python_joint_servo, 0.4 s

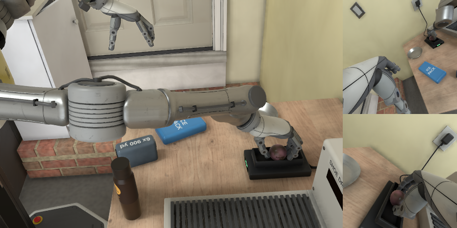R joints 84 48 -98 55 -110 35 -126, 861 -296 58, 17 -3 -99, 97 -17 17, 41, tips 14 24 133, 25 81 135, 6 80 135, -11 77 131. L joints 96 53 -65 118 -107 93 -94, 519 58 271, 0 0 -100, -100 0 0, 104, tips 9 10 133, 25 -112 135, 6 -113 135, -11 -113 131. Torso joints 755. Camera 518 -910 728, 8 79 -61, 98 -17 -9
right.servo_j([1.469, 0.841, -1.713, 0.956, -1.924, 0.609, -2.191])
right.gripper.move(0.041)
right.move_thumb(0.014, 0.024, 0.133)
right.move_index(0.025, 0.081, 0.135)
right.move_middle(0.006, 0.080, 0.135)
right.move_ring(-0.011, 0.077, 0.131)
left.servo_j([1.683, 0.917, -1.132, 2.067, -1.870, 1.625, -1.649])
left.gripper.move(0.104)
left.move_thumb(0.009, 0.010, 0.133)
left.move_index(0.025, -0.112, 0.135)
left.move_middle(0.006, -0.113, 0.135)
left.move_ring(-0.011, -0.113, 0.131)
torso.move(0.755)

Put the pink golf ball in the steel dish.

right.servo_j([1.501, 0.860, -1.707, 0.986, -1.918, 0.641, -2.182])
right.gripper.move(0.025)
right.move_thumb(0.015, 0.043, 0.130)
right.move_index(0.024, 0.067, 0.132)
right.move_middle(0.006, 0.073, 0.134)
right.move_ring(-0.011, 0.074, 0.131)
left.servo_j([1.683, 0.918, -1.131, 2.068, -1.870, 1.625, -1.648])
